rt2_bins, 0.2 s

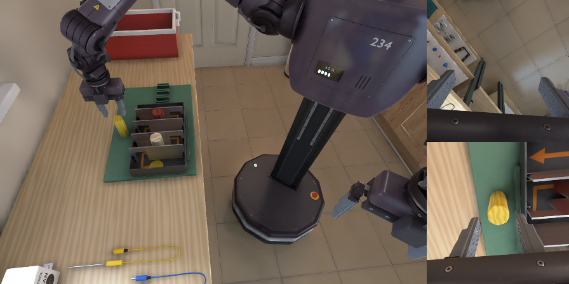R 416 -576 947, 0 0 -100, -61 79 0, 46. L 451 149 1107, 0 0 -100, 0 100 0, 110. Base. Camera 690 -22 1500, -50 -31 -80, -54 84 1

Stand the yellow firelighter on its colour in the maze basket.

0 128 128 116 128 128 128 148 128 128 128 128 128 128 0 128 128 128
